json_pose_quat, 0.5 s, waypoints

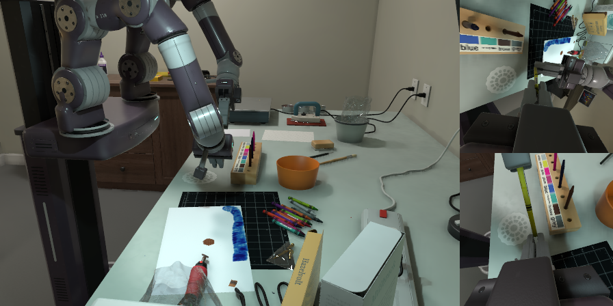R 379 -109 79, -1 71 -70, 100 0 -1, 7. L 380 -19 162, 0 -71 -70, 0 -70 71, 8. Base. Camera 539 -1031 442, -13 93 -34, 99 13 -1
{"right": {"position": [0.379, -0.109, 0.079], "rotation": [0.276, -0.653, -0.651, -0.271], "gripper": 0.007}, "left": {"position": [0.380, -0.019, 0.162], "rotation": [0.385, 0.923, -0.002, 0.002], "gripper": 0.008}, "base": [0.000, 0.000, 0.000]}

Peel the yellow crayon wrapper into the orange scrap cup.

{"right": {"position": [0.379, -0.124, 0.064], "rotation": [0.275, -0.654, -0.652, -0.270], "gripper": 0.006}, "left": {"position": [0.381, 0.005, 0.186], "rotation": [0.384, 0.923, -0.002, 0.002], "gripper": 0.007}}
